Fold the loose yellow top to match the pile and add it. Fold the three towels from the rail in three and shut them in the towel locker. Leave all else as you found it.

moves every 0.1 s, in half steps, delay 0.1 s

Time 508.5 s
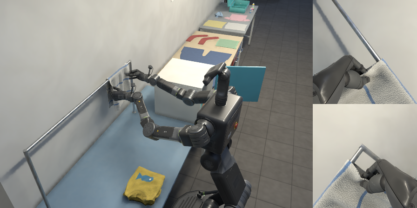C535 R440752700402500481481500598000t515539624i522551626m505549625r488547622l473549609e558774648 L418752650449500586586500551000t516461625i522447626m503449626r487453622l472451609e491768551

L500498497
hold
hold
hold
hold
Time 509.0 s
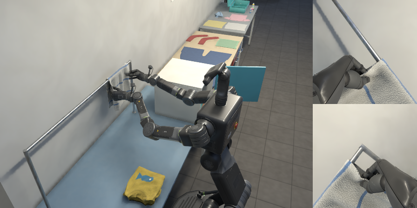C535 R440752700402500481481500598000t515539624i522551626m505549625r488547622l473549609e558774648 L417752650449500586586500551000t516461625i522447626m503449626r487453622l472451609e491768551

hold
hold
R505496494 L505496494499500499500
R510494493500500497500 L510496493498500496500
R515492492498500496500 L514496488
R521490492498500496500 L518494487498500496500
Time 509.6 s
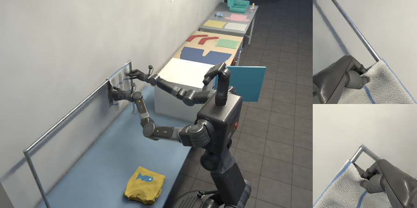C535 R441752700402500481481500598000t515539624i522551626m505549625r488547622l473549609e559775648 L418752650449501586586500551000t516461625i522447626m503449626r487453622l472451609e491769550

R527490489498500496500 L524492484498500496500
R529488486497500494500 L526488481497500494500
R532486483497500494500 L528490479498500493500
R535486483497500494500 L529490478498500493500
R536488482498500493500 L532490478498500493500
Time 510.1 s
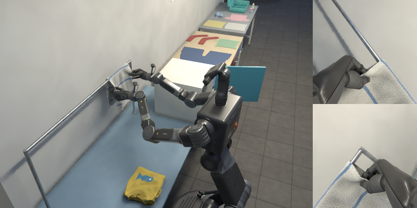C535 R446750698402504481482503598000t515539624i522551626m505549625r488547622l473549609e562779648 L423751647449504586586497551000t516461625i522447626m503449626r487453622l472451609e490772547

R535486481498500493500 L533488476496500493500e492508485
R536484476497500492500 L534486472496500493500e491506483
R537484475496500493500 L536484471497500492500
R539482473496500493500 L537484466497500492500
R540484472497500492500 L537482466497500492500
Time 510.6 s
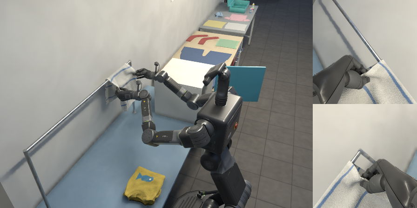C535 R456748693402510482482507598000t515539624i522551626m505549625r488547622l473549609e568785649 L432748640449511586585492551000t516461625i522447626m503449626r487453622l472451609e489776542

R539484470497500492500 L537484466496500493500
R536484473e519506509 L534484469498500493500
R529488478498498496500e516504509 L527486474498500496500
R522492482498498496500e512502508 L519490480498500496500
R512494487 L511494488
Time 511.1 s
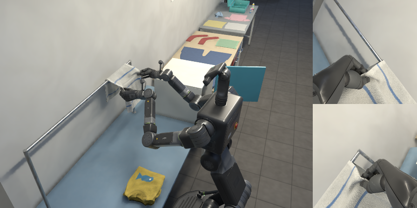C535 R464745688403514481483510598000t515539624i522551626m505549625r488547622l473549609e571787650 L439745634450515585585489552000t515461625i522447626m503449626r487453622l472451609e489778540

L504496493
R501496496
hold
hold
hold
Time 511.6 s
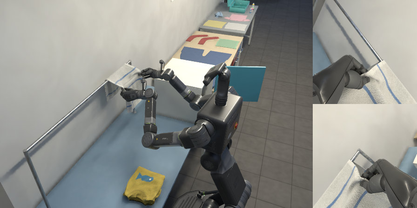C535 R465745687403516481482511598000t515539624i522551626m505549625r488547622l473549609e572787650 L440745633450516585585489552000t515461625i522447626m503449626r487453622l472451609e489778540

hold
hold
hold
hold
hold
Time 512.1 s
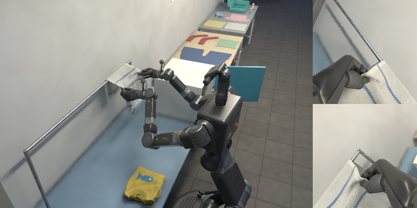C535 R465745687403516481482511598000t515539624i522551626m505549625r488547622l473549609e572787650 L440745633450516585585489552000t515461625i522447626m503449626r487453622l472451609e489778540

hold
hold
hold
B498500500
B489501502
B475503504
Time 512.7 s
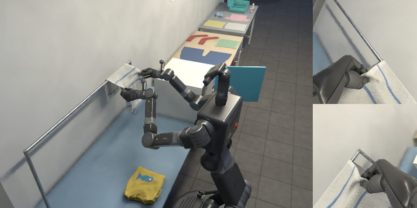C535 R465745687403516481482511598000t515539624i522551626m505549625r488547622l473549609e572787650 L440745633450516585585489552000t515461625i522447626m503449626r487453622l472451609e489778540

B461505507
B449507509
B441508510
B437508510
B440508510
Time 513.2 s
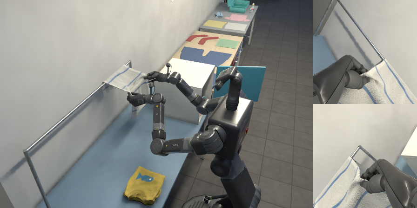C535 R478745670404515478480511597000t515539624i522551626m505549625r488547622l473549609e586787636 L455745615448516584584489554000t515461625i522447626m503449626r487453622l472451609e506778523

B445507510
B455506508
B466504506
B480502503
hold
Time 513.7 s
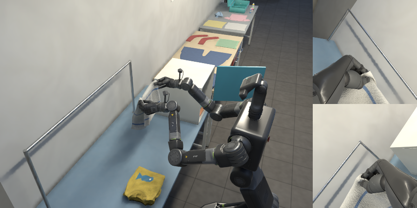C535 R496744648404515475477511597000t515539624i522551626m505549625r488547622l473549609e605787618 L475744593445516582582489556000t516461625i522447626m503449626r487453622l472451609e529778503

hold
hold
L499500499
hold
hold
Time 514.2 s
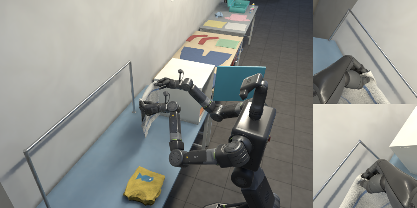C535 R495745649404516475477511597000t515539624i522551626m505549625r488547622l473549609e605787618 L474745594445517582582489557000t516461625i522447626m503449626r487453622l472451609e529778503

hold
hold
hold
hold
hold
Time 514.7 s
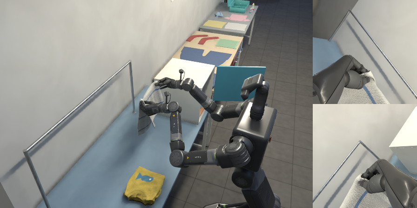C535 R496745648404516475477511597000t515539624i522551626m505549625r488547622l473549609e605787618 L475745593445516582582489557000t516461625i522447626m503449626r487453622l472451609e529778503

Ri495472485
hold
hold
Rm501486493
hold
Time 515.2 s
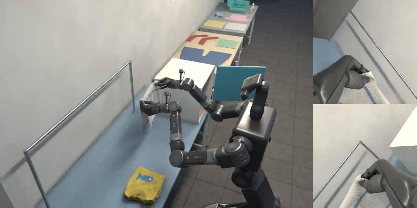C535 R496745648404515475477511597000t515539624i522551626m505548625r488547622l473549609e605787618 L475745593445516582582489557000t516461625i522447626m503449626r487453622l472451609e529778503

hold
Rt507545472
hold
hold
hold
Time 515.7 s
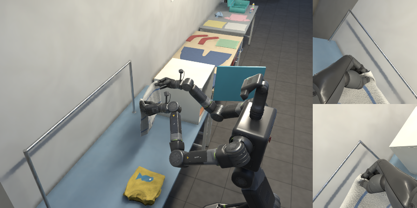C535 R496745648404516475477511597000t515539624i522551626m503548625r488547622l473549609e605787618 L475745593445516582582489557000t516461625i522447626m503449626r487453622l472451609e529778503

hold
hold
hold
hold
hold
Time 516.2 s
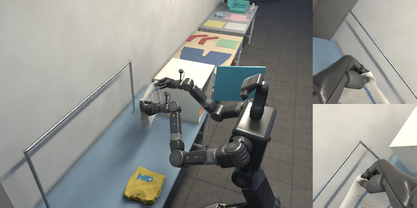C535 R496745648404516475477511597000t515539624i522551626m503548625r488547622l473549609e605787618 L475745593445516582582489557000t516461625i522447626m503449626r487453622l472451609e529778503

hold
hold
hold
hold
hold
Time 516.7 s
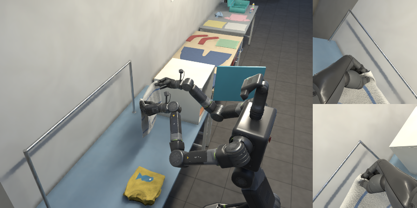C535 R496745648404516475477511597000t515539624i522551626m503548625r488547622l473549609e605787618 L475745593445516582582489557000t516461625i522447626m503449626r487453622l472451609e529778503

hold
hold
hold
hold
hold
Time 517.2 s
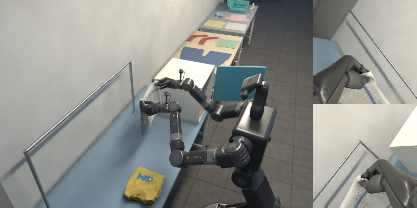C535 R496745648404516475477511597000t515539624i522551626m503548625r488547622l473549609e605787618 L475745593445516582582489557000t516461625i522447626m503449626r487453622l472451609e529778503

hold
hold
hold
hold
hold
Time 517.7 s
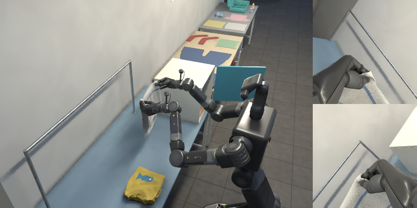C535 R496745648404516475477511597000t515539624i522551626m503548625r488547622l473549609e605787618 L475745593445516582582489557000t516461625i522447626m503449626r487453622l472451609e529778503

hold
R511500494 L510500493
R522502488499502499500 L518502487499502499500
R536504482500502497500 L529504481
R546504475500502497500 L537504475500502497500
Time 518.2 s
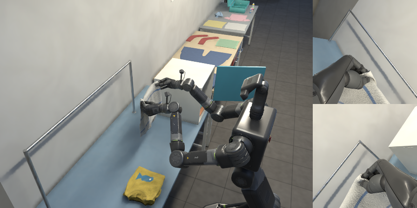C535 R498745647404516476477512597000t515539624i522551626m503548625r488547622l473549609e607789618 L477746592446517582582489556000t516461625i522447626m503449626r487453622l472451609e529780502

R554508471498504496500 L544508470500504497500
R560512471498504496500 L547512467498504496500e505522477
R560512471498504496500 L547512467498504496500e503520476
R560514471498504496500 L549514469498504496500e506520479
R557514471498504496500 L549516469500504494500e509522478
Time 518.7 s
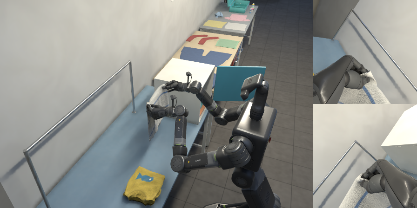C535 R512748641404519478481513597000t515539624i522551626m503547625r488547622l473549609e615796616 L488748586449519584583487554000t515461625i522447626m503449626r487453622l472451609e531785497

R557516474498504496500 L549516469498504496500
R557516474498502496500 L549516469498502496500
R557518474498502496500t507546472e544522497 L550518470
R557520474 L553520467500500497500
R557520474500500497500 L554520466500500497500e515524484
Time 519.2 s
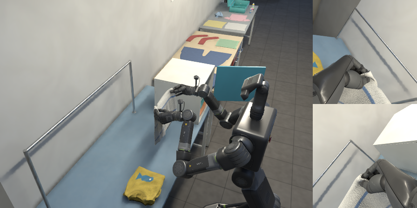C535 R525753635404522480483515597000t515539625i522551626m503548625r488547622l473549609e625802614 L500753579452522585584485552000t515461625i522447626m503449626r487453622l472451609e534791493

R557522474498500496500 L554522466498500496500m503516491e515522484
R556522476 L553524467e515520484
R552524477498500496500 L549524469e518522484
R549524480 L544524470500498497500e517522485
R543524483500500497500 L539524473498498496500
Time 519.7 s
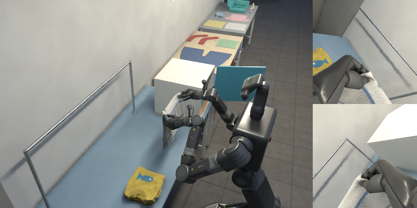C535 R537759629405524480484517597000t515539625i522551626m503548626r488547622l473549609e634806611 L511759573453523585584484551000t516461625i522447626m503449627r487453622l472451609e537795490

R535526486500500497500 L532526478
R528524491 L525524482
R522526494 L518526484
R520526494 L514526485
R517526497 L512528487
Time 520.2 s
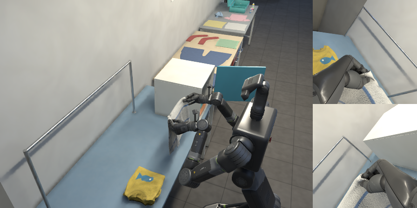C535 R545766625405525479483517597000t515539625i522551626m503548626r488547622l473549609e646810606 L519766569453525585584483552000t516461625i522447626m503449627r487453622l472451609e542801486

R514524497500502500500 L511526488
R511522500 L507522490e519516482
R507518501 L503518491e522518488
R504514504 L500514494e524518492
hold
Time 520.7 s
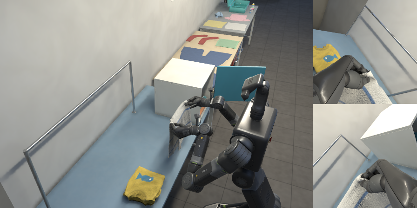C535 R547771624405525479483518597000t515539625i522551626m503548626r488547622l473549609e651812603 L522771568453525585584482552000t516461625i522447626m503449627r487453622l472451609e546804483

R500502506
hold
hold
hold
hold
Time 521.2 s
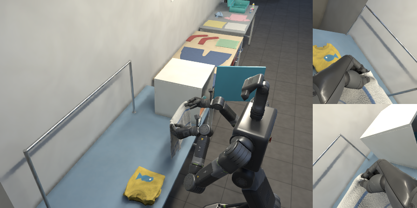C535 R547772624405525479484518597000t515539625i522551626m503548626r488547622l473549609e652812602 L522772568453525585584483552000t516461625i522447626m503449627r487453622l472451609e548805483

hold
hold
hold
hold
hold
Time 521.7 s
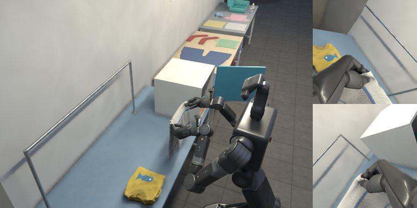C535 R547772624405525479484518597000t515539625i522551626m503548626r488547622l473549609e652812602 L522772568453525585584483552000t516461625i522447626m503449627r487453622l472451609e548805483

hold
hold
hold
hold
hold
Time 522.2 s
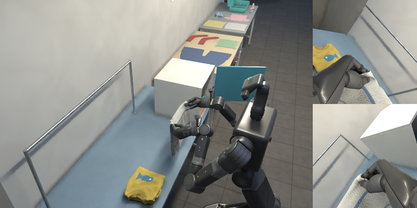C535 R547772624405525479484518597000t515539625i522551626m503548626r488547622l473549609e652812602 L522772568453525585584482552000t516461625i522447626m503449627r487453622l472451609e548805483

hold
hold
hold
hold
hold
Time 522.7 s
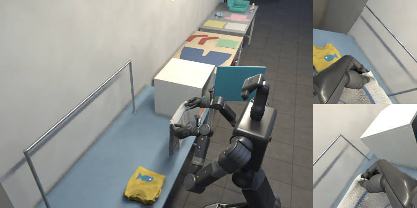C535 R547772624405525479484518597000t515539625i522551626m503548626r488547622l473549609e652812602 L522772568453525585584482552000t516461625i522447626m503449627r487453622l472451609e548805483

hold
hold
hold
hold
hold
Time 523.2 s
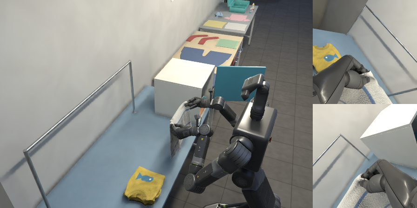C535 R547772624405525479484518597000t515539625i522551626m503548626r488547622l473549609e652812602 L522772568453525585584482552000t516461625i522447626m503449627r487453622l472451609e548805483

hold
hold
hold
hold
hold
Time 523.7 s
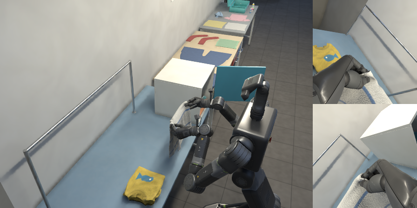C535 R547772624405525479484518597000t515539625i522551626m503548626r488547622l473549609e652812602 L522772568453525585584482552000t516461625i522447626m503449627r487453622l472451609e548805483

hold
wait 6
R502504504 L497504494499500499500
R500510503500502497500 L496512496
R500520503 L496520496500498497500
R499526501498502496500e515500495 L496526496498498496500
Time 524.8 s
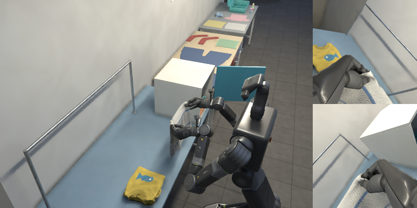C535 R547774624406526480484518597000t515539625i522551626m503548626r488547622l473549609e652813601 L522774568453526585584482552000t516461625i522447626m503449627r487453622l472451609e548805482

R497534503498500496500e518502492 L497532497497498494500
R496536504497502494500e514502494 L496536499497498494500
R492538506495502490500e503502497 L489538500495498490500
R486536509494502486500e489498506 L483536503494500486500
R481534512492500482500 L476534505492500482500
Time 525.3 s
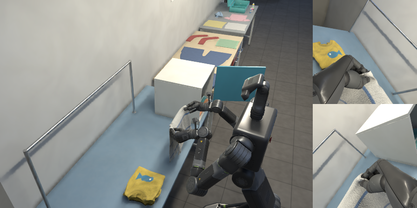C535 R546782624407530479486521597000t515539625i522551626m503548626r488547622l473549609e655813600 L521782568454531584582479553000t516461625i522447626m503449627r487453622l472451609e550807480

R476536513492500482500 L473536508492500482500
R474534516492500482500 L469534509492498482500
R469534518492500482500 L466532510491498483500
R468532519492502482500 L464532510491498483500e489492509
R467532518492502482500 L462532511492500482500
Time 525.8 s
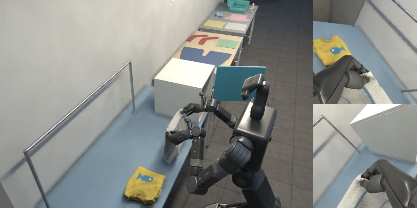C535 R540791627412542477489530595000t515539625i522551626m503548626r488547622l473549609e648812603 L515791571459542581579471554000t515461625i522447626m503449627r487453622l472451609e551807481

R465532517492500479500 L462532511492500479500
R464532518491500475500 L462534511489500476500
R465534519489500473500 L462534511488500475500
R465534519489502473500 L461534513488498475500
R465536519489502473500 L461536513488498475500
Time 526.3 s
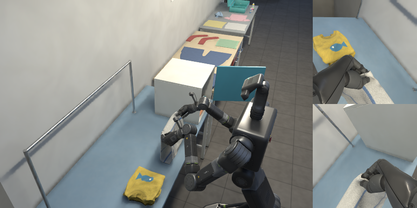C535 R532800631421555473495539592000t515540625i522551626m503548626r488547622l473549609e637809607 L507800575469555577573461557000t515461625i522447626m503449627r487453622l472451609e549805485

R464536521489502473500 L459536511488498475500
R464536521488500475500 L459534511488500475500e480478528
R464534521489500473500 L459534511489500473500e475474529
R464532521489500473500 L459534511488500472500e467466527
R462532520489502473500 L459534511488498472500e461460524
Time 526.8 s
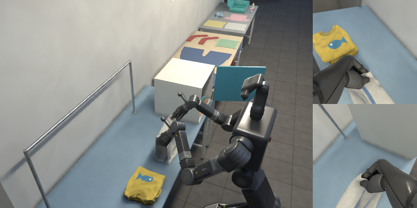C535 R523811635436569466505548588000t515540625i522551626m503548626r488547622l473549609e621802611 L498811579483569571562452561000t515461625i522448626m503449627r487453622l472451609e544800493

R462532520488502472500 L458532513486498474500e455452524
R462532520488500472500 L458532513486498474500e458450527
R467528518489500473500 L459530511488500475500e468452531
R469524518491500478500 L465526508491500478500
R478518515494502483500 L473518505492500482500
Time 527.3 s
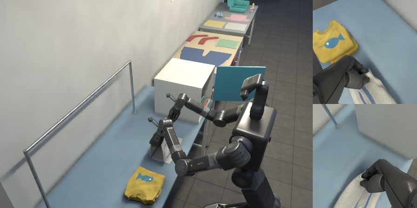C535 R515818639450576459515554583000t515540625i522551626m503548626r488547622l473549609e608795612 L490819583497577564552446566000t515461625i522447626m503449627r487453622l472451609e537791499

R485514510497502486500 L479514502494498486500
R493506507 L487506499
R499500504498500496500
hold
hold
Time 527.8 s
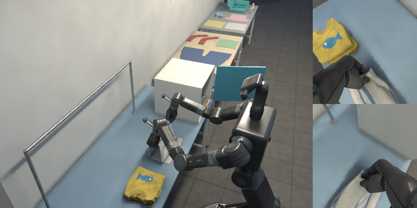C535 R512821640456579457520556581000t515540625i522551626m503548626r488547622l473549609e601789613 L487821584503578562548444568000t515461625i522447626m503449627r487453622l472451609e535786504

hold
hold
hold
hold
hold
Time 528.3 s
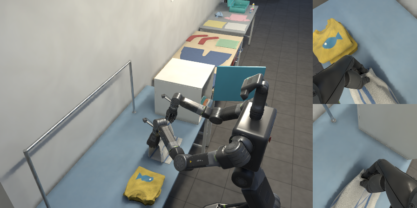C535 R512821640456579457520556581000t515540625i522551626m503548626r488547622l473549609e601789613 L487821584503578562548444568000t515461625i522447626m503449627r487453622l472451609e535786504

hold
hold
hold
hold
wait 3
B507501500
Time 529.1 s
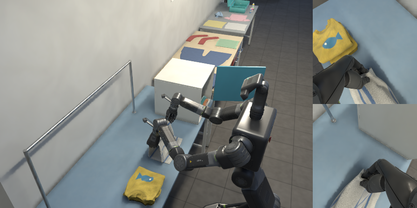C535 R512821640456579457520556581000t515540625i522551626m503548626r488547622l473549609e601789613 L487821584503578562548444568000t515461625i522447626m503449627r487453622l472451609e535786504

B519502500
B532503499
R490504507501500499500 L487506499499500499500 B541504499
L487504499 B544504499
R497500506 B540503500
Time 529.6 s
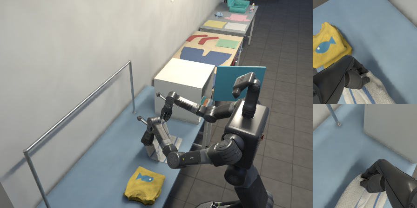C535 R500821646455579457520555581000t515540625i522551626m503548626r488547622l473549609e591788617 L475821590503579562548444568000t515461625i522447626m503449627r487453622l472451609e525786509

B529502500
B515502500
hold
hold
hold
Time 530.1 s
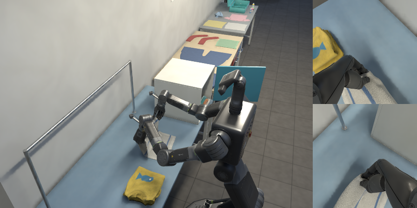C535 R490821650456579457520555581000t515540625i522551626m503548626r488547622l473549609e580789623 L465821594504579562548444568000t515461625i522447626m503449627r487453622l472451609e513787513

hold
hold
hold
hold
hold
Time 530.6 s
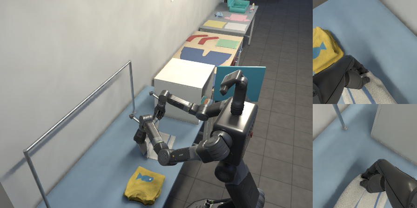C535 R490822650456579457520555581000t515540625i522551626m503548626r488547622l473549609e579789622 L465821594504579562548444568000t515461625i522447626m503449627r487453622l472451609e513786514

hold
hold
R501498499500500500500 L501498499500500500500
hold
L500498497
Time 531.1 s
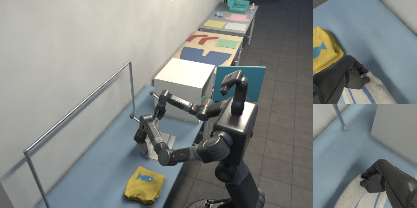C535 R491821650456579457519555581000t515540625i522551626m503548626r488547622l473549609e579789622 L466821594504578562548444568000t515461625i522447626m503449627r487453622l472451609e513786514

hold
hold
hold
hold
hold
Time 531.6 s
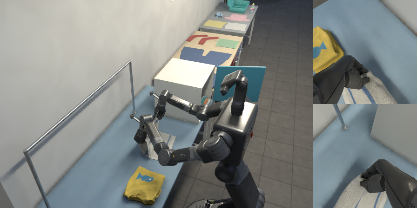C535 R491821650456579457519555581000t515540625i522551626m503548626r488547622l473549609e580789622 L466821594504579562548444568000t515461625i522447626m503449627r487453622l472451609e513786514

hold
hold
hold
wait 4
R506500497503500503500 L504502493502500504500
R512504493504500507500 L511506491503498508500
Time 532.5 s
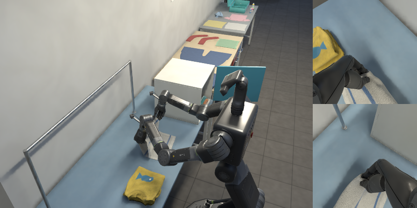C535 R491821650455579457519555581000t515540625i522551626m503548626r488547622l473549609e580789622 L466821594504578562548444568000t515461625i522447626m503449627r487453622l472451609e513786514

R524512487506500511500 L522512485505498513500
R531514482508500515500 L529514484506498517500
R539520479509500520500 L539520479509500520500
R545524479509500522500 L545524479511500521500
R550528479509500522500 L550528476511500524500
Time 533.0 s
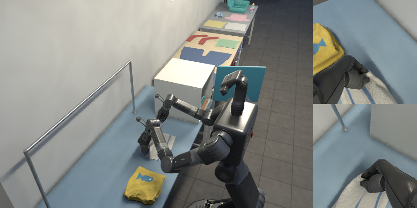C535 R496825646447575461513552584000t515540625i522551626m503548626r488547622l473549609e589798620 L471825591494575566555447565000t515461625i522447626m503449627r487453622l472451609e517794507

R552528477511500524500 L552528474511500524500
R553528476511500524500 L552528474511500524500e534540444
R554530474511500524500 L552530474511500524500e532536445
R553530476511500524500 L552532474512500522500e535532448
R553532476509500522500 L552534474511500521500e539530449
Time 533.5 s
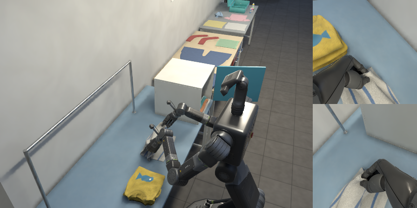C535 R509833641432566468503546589000t515540625i522551626m503548626r488547622l473549609e615811612 L484833586479565573565454560000t515461625i522447626m503449627r487453622l472451609e527806491

R553536476509500522500 L554538474511500521500e542528452
R554542474511500521500 L554542474509500522500e557532454
R553542476511500521500 L554542474511500521500e571536460
R550538476509500522500 L550538476511500521500e581534463
R545532479509500522500 L545530479511500521500e577530468
